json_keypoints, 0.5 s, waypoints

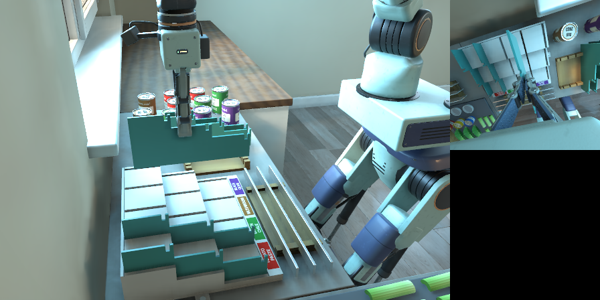R 560 135 992, -1 0 -100, -1 -100 0, 3. Base. Camera 635 792 1299, -20 -85 -48, -97 23 0
{"arm": {"points": [560.8, 135.8, 1111.8, 559.9, 146.8, 991.7, 559.6, 123.8, 991.8]}, "base": [0.0, 0.0, 0.000]}

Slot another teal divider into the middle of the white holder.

{"arm": {"points": [581.4, 191.4, 1078.8, 581.1, 201.5, 958.8, 580.9, 181.5, 958.8]}, "base": [0.0, -0.1, 0.000]}
